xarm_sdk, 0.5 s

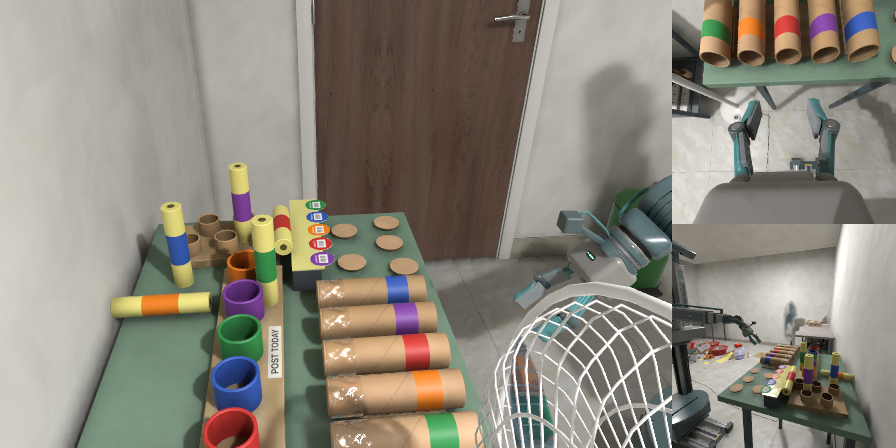R 713 165 98, 71 0 -71, 0 -100 0, 59. Base. Camera 1046 722 599, -8 -85 -51, -100 9 0
arm.set_servo_cartesian([713.0, 164.7, 97.6, -180.0, -45.0, 0.1])
arm.set_gripper_position(522)
base.move(0.0, 0.0, 0.0)

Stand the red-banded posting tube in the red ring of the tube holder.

arm.set_servo_cartesian([714.6, 164.8, 96.2, -180.0, -44.9, 0.1])
base.move(110.3, 0.0, 0.0)
